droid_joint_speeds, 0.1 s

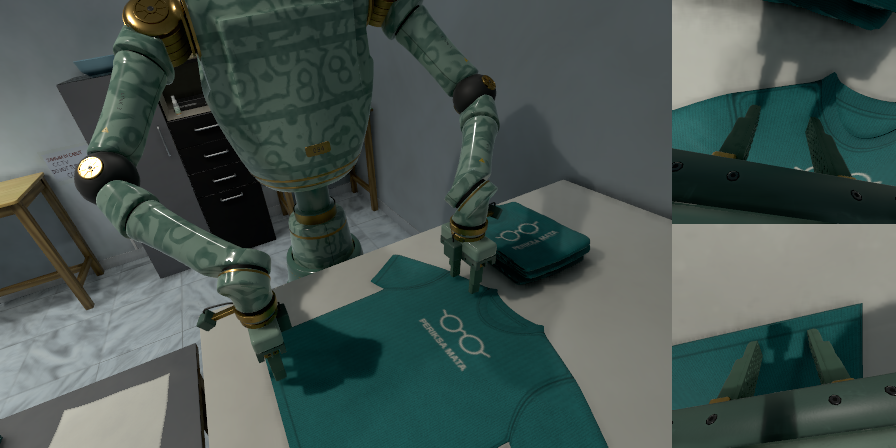R joints 46 34 -79 75 77 -77 -23, 427 -233 778, 0 -1 -100, -100 0 0, 50. L joints 40 28 -69 75 72 -86 -21, 424 193 779, -1 0 -100, 100 0 -1, 50. Torso joints 440. Base. Camera 878 -210 1311, -81 25 -53, 37 92 -14

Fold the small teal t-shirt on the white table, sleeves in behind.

[-0.02, -0.04, 0.00, -0.08, -0.02, 0.04, -0.05, 0.55, -0.02, -0.03, 0.00, -0.08, -0.04, 0.06, -0.06, 0.55, 0.000, 0.000, 0.000, 0.00]
